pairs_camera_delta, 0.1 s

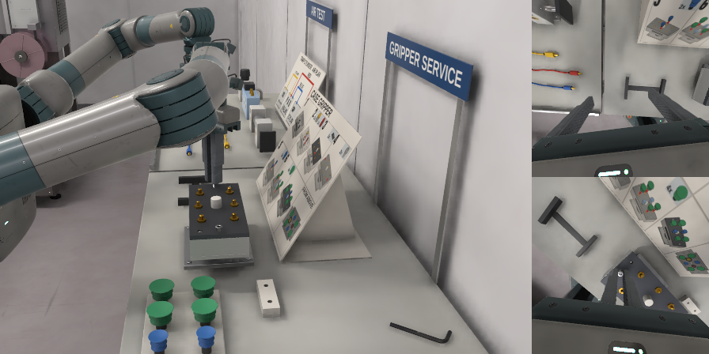R -116 -1 1219, -1 92 38, 71 28 -64, 12. L -175 -145 1458, -2 92 38, 34 36 -87, 127. Base. Camera 584, 1 -92 -38

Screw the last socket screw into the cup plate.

R: position x=+0 y=+3 z=+1 rotation rx=+0.0 ry=+0.1 rz=-0.2 grip=-12 | L: position x=+0 y=+0 z=+0 | base forward=+0 left=+0 turn_left=+0.0
